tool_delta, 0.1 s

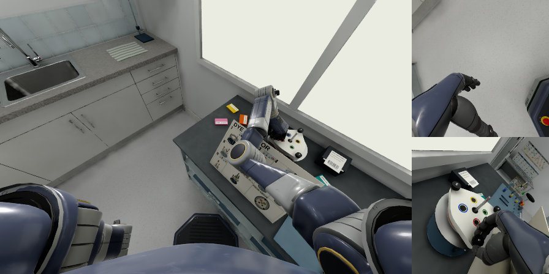R 344 588 418, 0 100 0, 80 0 -60, 17, tips 15 31 124, 24 63 125, 6 63 124, -10 43 56, -22 42 51. L -466 976 -59, 43 81 -40, 71 -57 -41, 96, tips 15 12 123, 21 -106 124, 4 -106 125, -13 -107 122, -28 -104 102. Base. Camera 1570, 0 82 57, 100 0 0

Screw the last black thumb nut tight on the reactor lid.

R500501499500500500485t504523492i498489496m500491496r500499500l500500500 L500500500 B500500500
